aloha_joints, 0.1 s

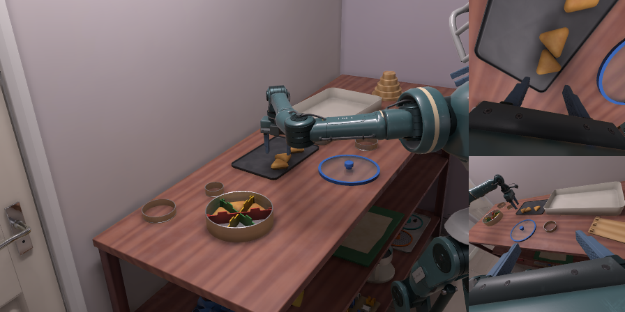R joints 51 59 -32 120 -75 59 -14, 444 -132 269, 32 83 -45, 91 -40 -9, 110. L joints 70 78 -69 83 -95 91 -23, 434 526 88, 1 1 -100, -47 -88 -1, 66. Torso joints 396. Base. Camera -1124 879 864, 89 -11 -44, -16 -98 -7
[1.230, 1.356, -1.204, 1.453, -1.658, 1.591, -0.404, 0.60, 0.888, 1.038, -0.550, 2.093, -1.315, 1.032, -0.246, 1.00, 0.396, 0.000, 0.000, 0.000]

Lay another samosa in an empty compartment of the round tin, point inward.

[1.266, 1.293, -1.278, 1.394, -1.660, 1.551, -0.465, 0.60, 0.888, 1.038, -0.550, 2.094, -1.315, 1.032, -0.245, 1.00, 0.396, 0.000, 0.000, 0.000]
